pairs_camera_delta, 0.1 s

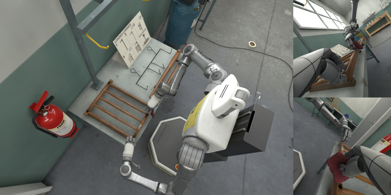R 31 105 1378, -20 50 84, -62 60 -51, 0, tips 21 63 125, 26 75 136, 6 69 135, -11 65 131. L -110 326 1277, -2 -21 98, -13 97 21, 14, tips 16 -36 134, 25 -66 135, 6 -66 135, -11 -66 131. Base. Camera 1373, 9 -39 -92

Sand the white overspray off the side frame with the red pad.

R: position x=-16 y=+24 z=-10 rotation rx=-0.6 ry=-0.6 rz=+0.2 grip=+1 thumb thumb_x=+1 thumb_y=+19 thumb_z=-12 index index_x=-3 index_y=-27 index_z=-10 middle middle_x=+0 middle_y=-11 middle_z=-5 ring ring_x=+0 ring_y=-1 ring_z=-1 | L: position x=+0 y=+2 z=+4 rotation rx=-0.5 ry=+0.2 rz=-0.2 grip=-3 thumb thumb_x=+0 thumb_y=+0 thumb_z=-1 middle middle_x=+0 middle_y=+5 middle_z=-1 ring ring_x=+0 ring_y=+0 ring_z=+0 | base forward=+0 left=+0 turn_left=+0.0
